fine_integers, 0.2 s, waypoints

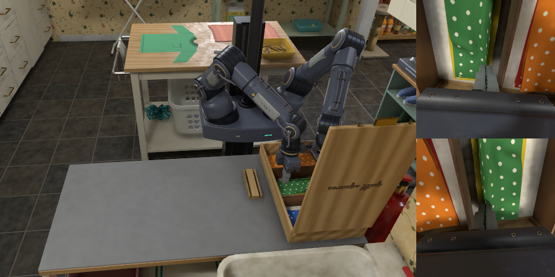R 513 41 29, 10 0 -99, 99 1 10, 2. L 512 165 29, 11 1 -99, -99 -1 -11, 2. Base. Camera 1399 -353 946, -78 9 -62, 10 99 2
51308,4110,2898,21577,21784,1147,166,51172,16513,2946,-21731,21538,-1110,173,0,0,0

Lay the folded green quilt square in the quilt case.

51721,4091,2929,21575,21785,1147,1266,51584,16491,2971,-21730,21535,-1108,1273,0,3,0
